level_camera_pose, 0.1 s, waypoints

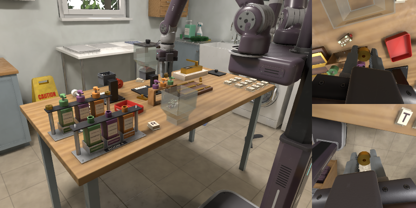R 640 322 1324, 0 100 0, 45 0 89, 27. L 60 310 1075, 0 100 1, -95 0 -31, 27. Base. Camera 521, 1 40 92, 100 -3 0
R660581581500600500545500589027 L515577519500600501405500469027 B500500500

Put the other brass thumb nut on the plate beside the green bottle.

R660581581500600500545500589021 L512579518499600500407500462021
